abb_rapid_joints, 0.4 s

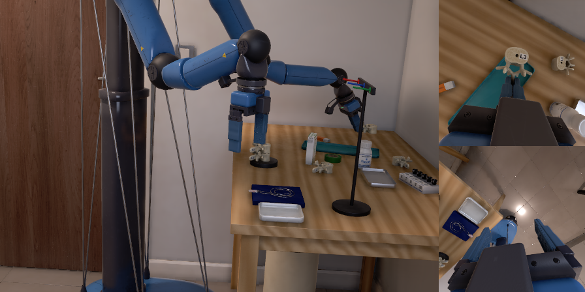R joints 9 30 84 0 -114 -9, 594 -296 249, 0 0 -100, 0 -100 0, 94. L joints 48 23 64 -2 -58 4, 481 667 105, 31 39 -87, 78 -63 0, 6. Torso joints 845. Base. Camera 1273 -1354 584, -56 78 -27, 80 59 5
T_ROB_R: MoveAbsJ [8.9,30.4,83.9,0.0,-114.3,-8.9], vmax, fine, tool0;
T_ROB_R: g_MoveTo 94.0;
T_ROB_L: MoveAbsJ [47.9,23.3,64.0,-1.7,-57.5,3.9], vmax, fine, tool0;
T_ROB_L: g_MoveTo 5.9;
Set_torso [845.0];
Set_base [0.0,0.0,0.0];

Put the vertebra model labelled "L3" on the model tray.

T_ROB_L: MoveAbsJ [48.1,23.8,59.6,-1.4,-53.7,3.3], vmax, fine, tool0;
T_ROB_L: g_MoveTo 0.3;
Set_base [0.1,-0.1,0.0];
